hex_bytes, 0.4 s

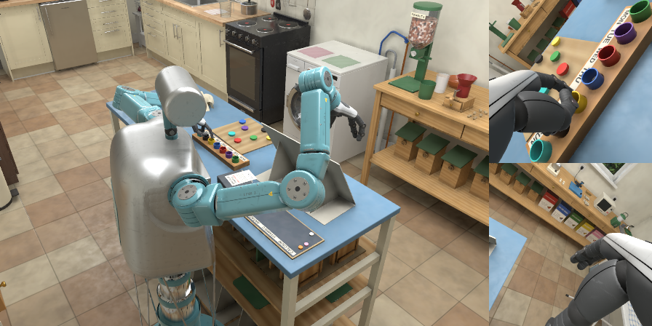R 271 603 1053, 0 100 0, 94 0 35, 96, tips 15 -12 123, 21 106 124, 4 106 125. L -226 1023 1806, 0 100 0, -95 0 -33, 0, tips 33 -78 94, 29 -109 121, 6 -40 64. Base. Camera 1090, 0 55 84, 100 0 0

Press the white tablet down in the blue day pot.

80080080080080080000080080080080080080080080080097371684D81780E9A3FFF800800800800800800800800800800800800
